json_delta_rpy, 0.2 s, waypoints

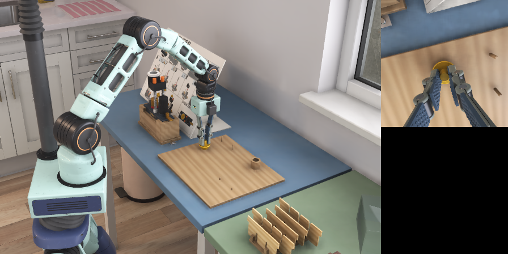R 470 330 40, 0 1 -100, 91 41 0, 15. Base. Camera 188 -1323 1001, 12 87 -48, 99 -13 1

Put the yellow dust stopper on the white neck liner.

{"arm": {"position": {"x": 0.0, "y": 0.0, "z": 4.1}, "rotation": {"roll": 0.0, "pitch": 0.0, "yaw": -0.5}, "grip": 0.05}, "base": {"forward": -0.2, "left": -0.3, "turn_left": 0.0}}
